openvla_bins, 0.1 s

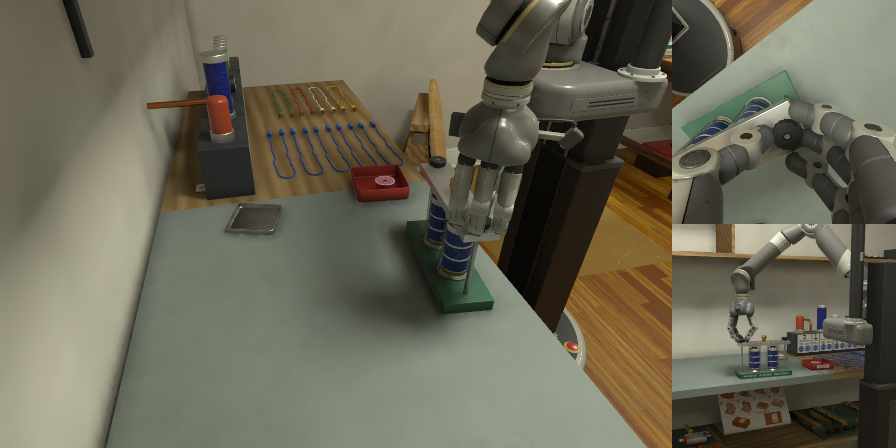R 224 -16 660, 2 83 56, -41 52 -75, 25, tips 0 -22 175, 30 13 176, 0 27 178, -30 13 176. Base. Camera 548, -1 -83 -56

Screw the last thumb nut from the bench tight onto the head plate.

128 128 127 129 163 152 17 128 127 128 128 128 128 128 129 127 128 128 128 128 128 128
